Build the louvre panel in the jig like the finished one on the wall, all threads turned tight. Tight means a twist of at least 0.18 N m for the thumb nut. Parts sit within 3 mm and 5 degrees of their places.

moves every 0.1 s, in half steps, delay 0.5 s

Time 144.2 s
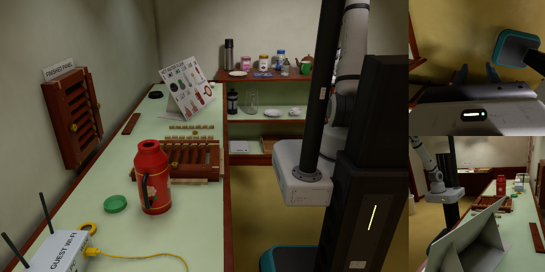C526 R641616577500600500522500403042e626495513

R498500500 B545484589
R498500502 B548486595
B549488599
B551492602
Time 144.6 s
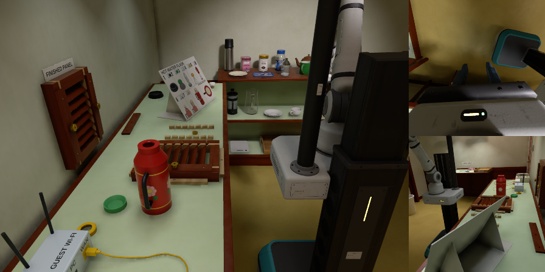C526 R637616590500600500526500403042e624495526

B550494602
R498500500 B548497603
B546500599
B543503590
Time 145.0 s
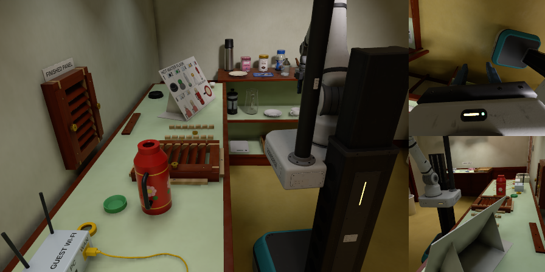C526 R619616613500600500540500408042e615495546

B540505581
B535507570
B530509554
R500500500 B524511537
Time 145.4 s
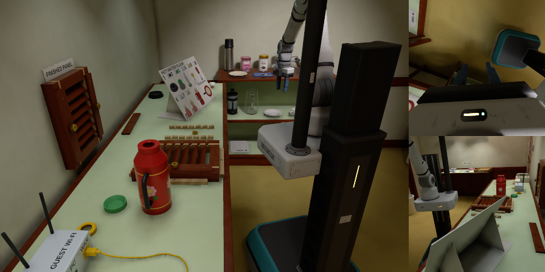C526 R597616631500600500553500415042e602495566

B518512520
R502500500 B512514503
R504500501500502500500 B505514494
R504498499 B503514500
